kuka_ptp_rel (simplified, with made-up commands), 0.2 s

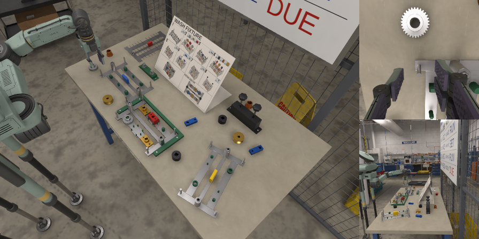R joints -86 101 78 101 -104 -100 72, 631 271 90, 0 -1 -100, 100 -1 0, 44. Torso joints 610. Base. Camera 325 -774 958, 37 45 -81, 76 -64 0

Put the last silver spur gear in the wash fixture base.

PTP_REL {A1 -1.77, A2 -1.05, A3 1.00, A4 -4.75, A5 2.03, A6 -0.29, A7 6.87}
SET_torso({t1 -1.2})
